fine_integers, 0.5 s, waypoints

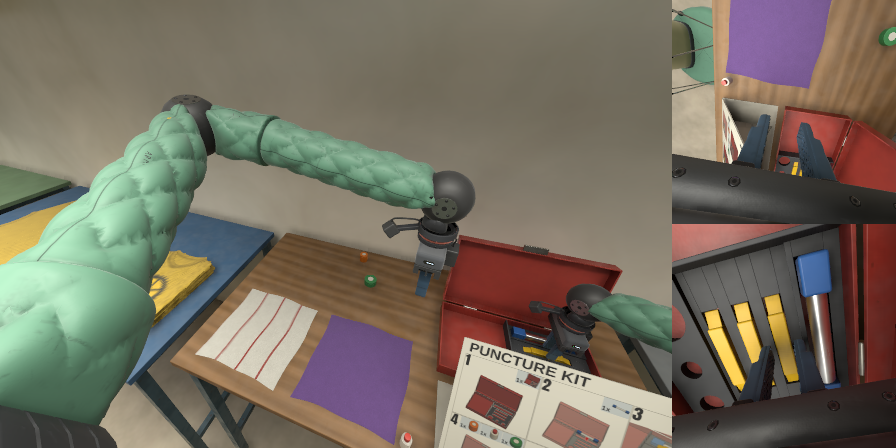R 742 -395 35, 0 0 -100, 100 -1 0, 24. L 568 -6 336, 0 0 -100, 100 -7 0, 32. Base. Camera 140 29 755, 77 29 -56, 35 -94 0
74196,-39513,3539,-22288,-22125,-24,2384,56841,-598,33591,-22947,-21413,-8,3186,0,0,0

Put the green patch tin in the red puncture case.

74187,-40949,7243,-22279,-22126,-1,2384,64530,3912,25727,-25674,-18140,-36,4716,-1,5,-1
